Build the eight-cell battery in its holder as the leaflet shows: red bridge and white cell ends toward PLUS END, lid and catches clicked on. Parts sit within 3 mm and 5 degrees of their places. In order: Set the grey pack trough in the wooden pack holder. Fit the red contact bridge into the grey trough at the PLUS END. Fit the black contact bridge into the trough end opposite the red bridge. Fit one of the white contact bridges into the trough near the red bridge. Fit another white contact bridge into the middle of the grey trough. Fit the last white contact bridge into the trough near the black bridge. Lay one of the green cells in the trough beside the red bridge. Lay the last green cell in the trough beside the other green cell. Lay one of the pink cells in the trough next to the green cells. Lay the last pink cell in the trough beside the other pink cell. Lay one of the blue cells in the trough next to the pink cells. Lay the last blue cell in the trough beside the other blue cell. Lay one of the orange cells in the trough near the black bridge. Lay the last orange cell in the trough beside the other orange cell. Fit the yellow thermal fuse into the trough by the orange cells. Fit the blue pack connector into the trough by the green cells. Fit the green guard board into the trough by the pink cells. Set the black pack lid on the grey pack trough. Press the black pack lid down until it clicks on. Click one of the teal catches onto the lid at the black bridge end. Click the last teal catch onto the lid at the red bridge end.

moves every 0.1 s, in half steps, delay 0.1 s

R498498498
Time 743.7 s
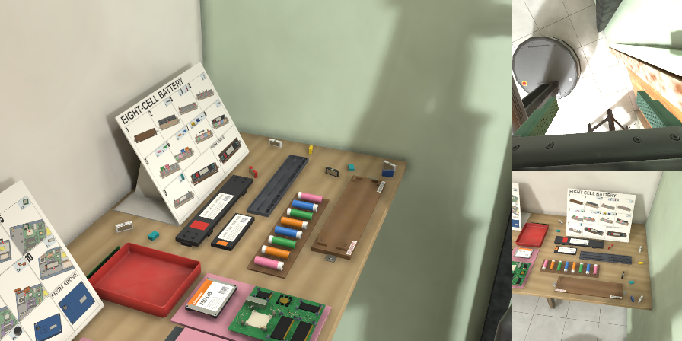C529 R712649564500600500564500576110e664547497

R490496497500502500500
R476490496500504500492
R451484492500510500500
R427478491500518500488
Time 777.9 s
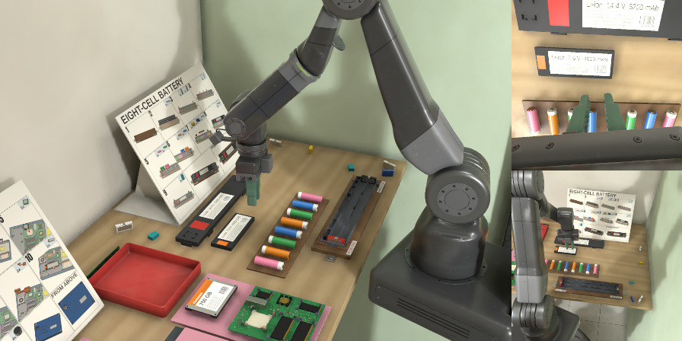C529 R497692559503600500525500597020e544561527

R387498466500472496500
R385500472498472496500
R384500478498470496500
R386502486500468496500
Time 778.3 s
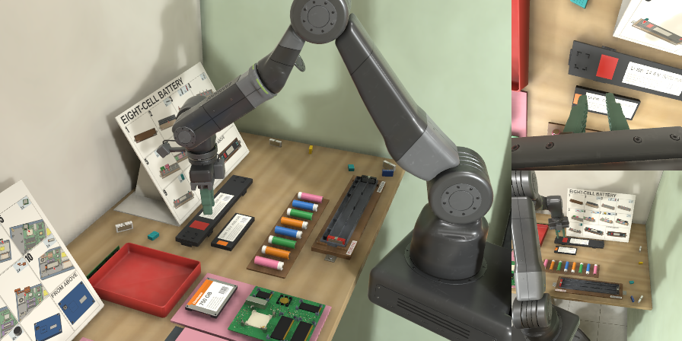C529 R471692551507600500505500600025e529570523

R385504494502468496500
R386506504502470498500
R387508516500470498500
R394510528500470496500
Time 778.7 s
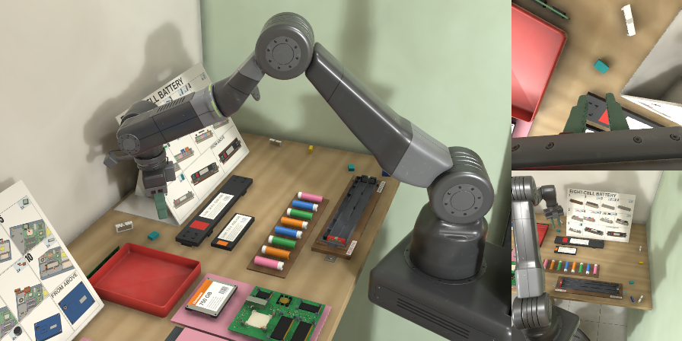C529 R445693550510599502481500598025e514587522

R405516539502472496500
R431520538502478500500
R460524530500488500500
R484516520500494502500
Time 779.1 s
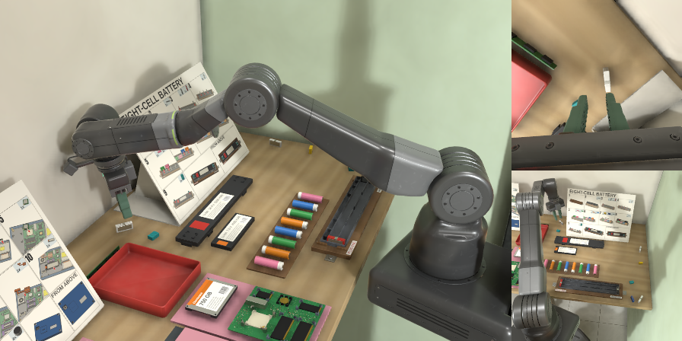C529 R424697557513599505461500592025e501611525

hold
R502498502
hold
hold
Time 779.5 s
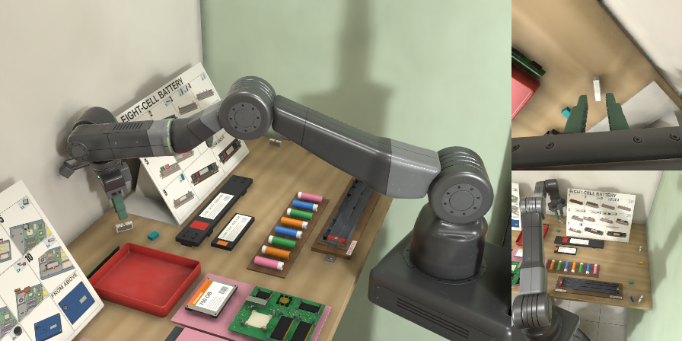C529 R422699559512599505458500591025e499617526

hold
hold
R504496502
hold
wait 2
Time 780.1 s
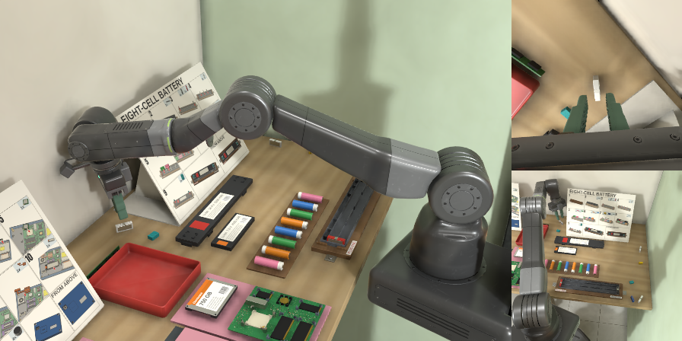C529 R422699559512599506458500591025e499616526

R504508502
R506520501
R504528502
R502528500502500500500
